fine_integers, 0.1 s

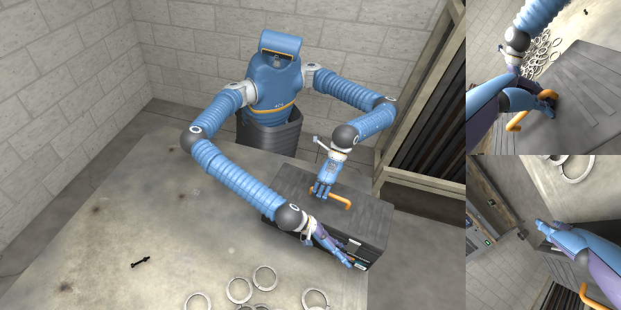R 1008 -257 254, 51 83 24, 22 14 -96, 55, tips 78 101 99, 37 164 107, 6 177 111, -36 169 101. L 774 -228 209, 0 0 -100, -58 81 1, 5, tips 13 -30 144, 23 -52 141, 6 -50 141, -10 -63 137. Camera 1226 -786 1086, -63 28 -72, 41 91 -1
100800,-25656,25351,-13183,2902,-5639,5473,7790,10053,9879,3691,16391,10656,628,17662,11148,-3554,16909,10093,77435,-22778,20880,9622,-29871,-83,549,1329,-3037,14382,2258,-5178,14055,579,-4995,14062,-1034,-6342,13679

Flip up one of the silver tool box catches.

101639,-25768,25623,-12753,2726,-6246,5500,7773,10071,9870,3698,16398,10646,624,17662,11147,-2054,15609,11893,77568,-22648,18379,9517,-29946,20,0,1527,-3967,14377,2183,-4709,14007,578,-5013,14072,-1036,-6335,13682
